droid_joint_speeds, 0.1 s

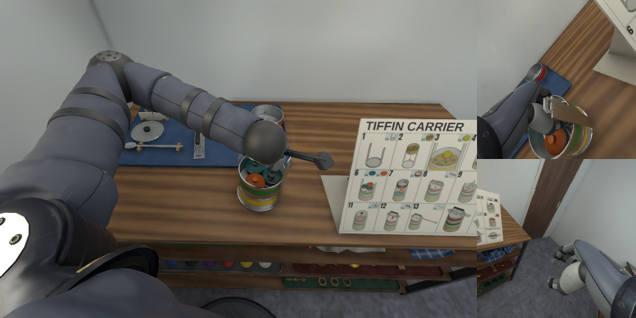R joints -43 48 113 129 86 -101 21, 208 -550 323, 35 -1 -94, 80 -52 30, 26, tips 15 26 124, 24 67 125, 6 67 125, -10 40 66, -21 39 59. L joints 94 42 -100 131 50 -90 102, 459 126 113, 1 1 -100, -99 -16 -1, 12, tips 15 -27 124, 15 -66 126, 7 -42 72, -10 -40 65, -21 -39 59. Torso joints 624. Head 30 49. Camera 118 39 543, 57 33 -75, 50 -87 0

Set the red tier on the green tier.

[0.04, -0.11, -0.08, 0.05, -0.03, 0.06, -0.06, 0.73, 0.000, 0.000, 0.000, 0.000, 0.000, 0.000, 0.000, 0.000, 0.000, 0.000, 0.000, 0.000, 0.000, 0.000, 0.000, 0.14, 0.00, 0.00, 0.02, 0.14, 0.00, 0.00, 0.87, 0.000, 0.000, 0.000, 0.000, 0.000, 0.000, 0.000, 0.000, 0.000, 0.001, 0.000, 0.011, 0.000, 0.000, 0.000, 0.032, 0.00, 0.00]
